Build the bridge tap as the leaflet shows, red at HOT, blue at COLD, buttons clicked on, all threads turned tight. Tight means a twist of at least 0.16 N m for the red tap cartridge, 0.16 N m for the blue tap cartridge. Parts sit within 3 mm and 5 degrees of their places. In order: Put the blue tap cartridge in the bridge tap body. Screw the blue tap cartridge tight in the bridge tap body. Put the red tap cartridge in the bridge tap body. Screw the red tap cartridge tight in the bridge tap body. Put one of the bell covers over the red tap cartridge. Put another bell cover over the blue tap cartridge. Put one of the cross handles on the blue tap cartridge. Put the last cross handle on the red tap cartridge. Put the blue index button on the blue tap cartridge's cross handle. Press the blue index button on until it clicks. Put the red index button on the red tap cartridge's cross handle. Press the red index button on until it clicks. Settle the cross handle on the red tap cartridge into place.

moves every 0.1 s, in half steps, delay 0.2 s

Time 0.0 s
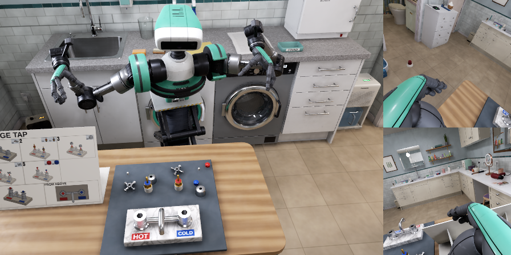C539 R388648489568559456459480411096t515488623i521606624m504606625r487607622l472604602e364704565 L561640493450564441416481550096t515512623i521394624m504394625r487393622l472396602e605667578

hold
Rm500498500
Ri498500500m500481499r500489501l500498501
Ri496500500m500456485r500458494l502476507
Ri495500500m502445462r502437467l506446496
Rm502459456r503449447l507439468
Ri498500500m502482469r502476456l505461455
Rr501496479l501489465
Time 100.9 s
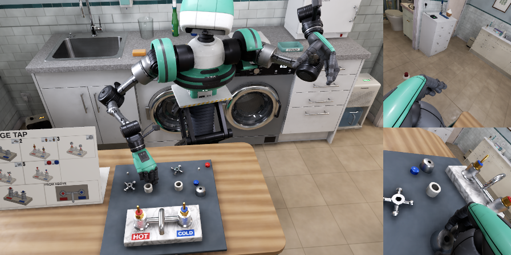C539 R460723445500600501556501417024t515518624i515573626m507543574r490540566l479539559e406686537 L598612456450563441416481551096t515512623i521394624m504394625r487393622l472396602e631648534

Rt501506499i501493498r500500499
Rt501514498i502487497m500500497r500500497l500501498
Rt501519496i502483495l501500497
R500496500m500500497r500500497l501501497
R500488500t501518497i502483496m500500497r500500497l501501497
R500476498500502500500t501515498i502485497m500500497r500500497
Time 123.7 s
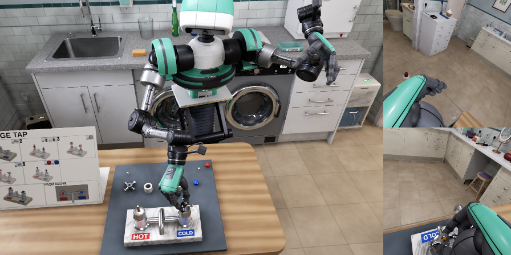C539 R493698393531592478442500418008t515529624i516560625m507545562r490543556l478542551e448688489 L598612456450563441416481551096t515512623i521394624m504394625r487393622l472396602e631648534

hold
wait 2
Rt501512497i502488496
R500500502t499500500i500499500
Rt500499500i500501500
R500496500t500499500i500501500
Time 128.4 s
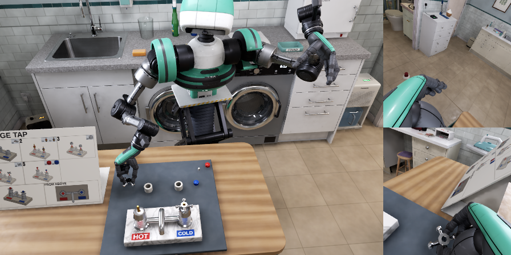C539 R440709431510592462403500474008t515528624i516559625m507544568r490540560l479539555e419697525 L598612456450563441416481551096t515512623i521394624m504394625r487393622l472396602e631648534

R522420408500446498500e497460434
R524430404500448498500m500500497l500501498e507460432
R525444400498452498500m500500497r499501499
R524470408498466500500
R522494424498482500500t503523492m500501499r500501499l500501499
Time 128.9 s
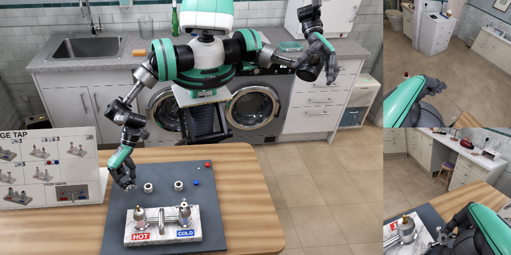C539 R446691407526592471425501434008t515528624i517559625m507544564r490541557l479541552e420686507 L598612456450563441416481551096t515512623i521394624m504394625r487393622l472396602e631648534

R514504456
R506504483498498498500
Rm500501499r499501499
R498500502
hold
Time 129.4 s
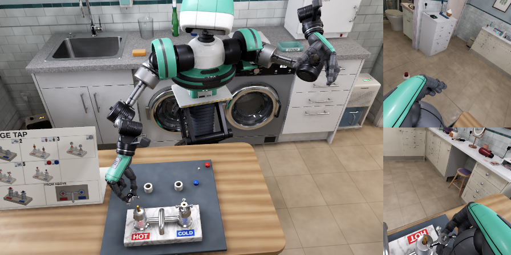C539 R449690397529592473431500428008t516529624i517559626m507545563r490542556l478541551e425684500 L598612456450563441416481551096t515512623i521394624m504394625r487393622l472396602e631648534

hold
R516500486500494500500
R531500472500486500500
R534500469500484500500
R527502476500488500500
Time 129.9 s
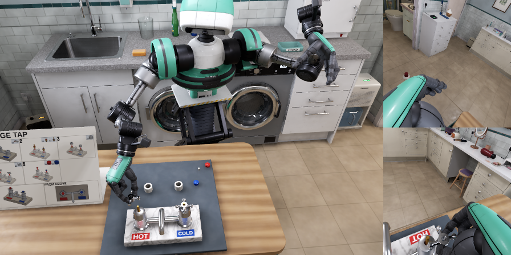C539 R452690394530592474434500425008t516529624i517559626m507545562r489542556l478542551e427684498 L598612456450563441416481551096t515512623i521394624m504394625r487393622l472396602e631648534

R515502488498494500500
R505500495
hold
R498498502500500500500
Rt501522493i503477490r500501500
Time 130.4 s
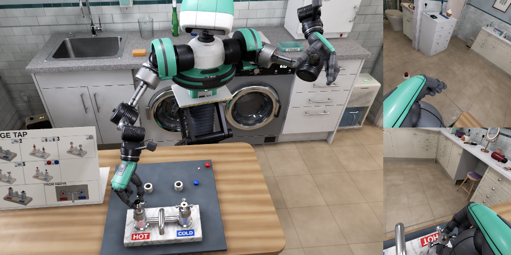C539 R456691391531592475438500421008t516529624i517559626m507545562r489542556l478542551e429683495 L598612456450563441416481551096t515512623i521394624m504394625r487393622l472396602e631648534

R498502500
R498506498
R498508498
R498506498
R500508500
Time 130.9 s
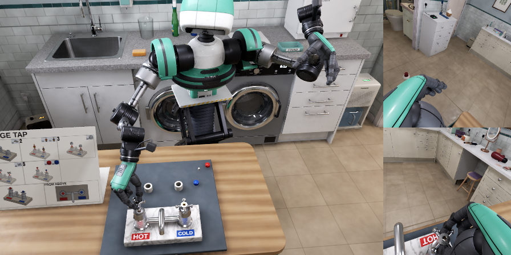C539 R456692391531592475438500421007t511530624i522558626m507545562r490543556l478542551e429683496 L598612456450563441416481551096t515512623i521394624m504394625r487393622l472396602e631648534

R500512500
R500500498500500500500
hold
R500500498
hold
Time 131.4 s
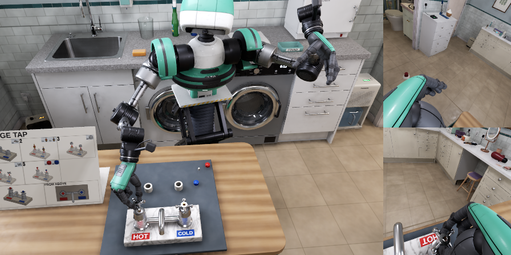C539 R456692390532592475438500421007t511530624i522558626m507545562r490543556l478542551e429684496 L598612456450563441416481551096t515512623i521394624m504394625r487393622l472396602e631648534

hold
R500500500
R496498503
R483494512
R471490524
R467490528
